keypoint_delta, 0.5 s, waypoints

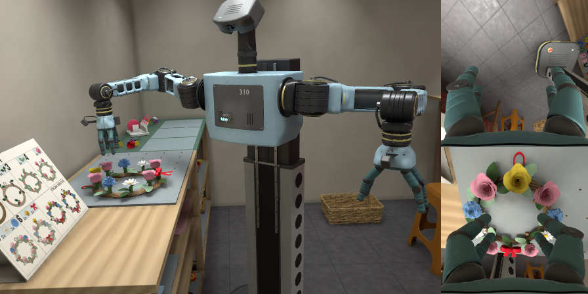R -448 345 1397, 3 100 1, -12 0 99, 73, tips 19 -45 131, 19 44 131, -19 43 131, -19 -43 131. L 387 354 811, 0 100 0, -79 0 62, 112, tips 19 66 131, 19 -66 131, -19 -66 131, -19 66 131. Base. Camera 513, -1 25 97, 100 5 0

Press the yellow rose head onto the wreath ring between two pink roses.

R523477500491500502493501493t500501500i500500500m500501500r500499500 L500500500
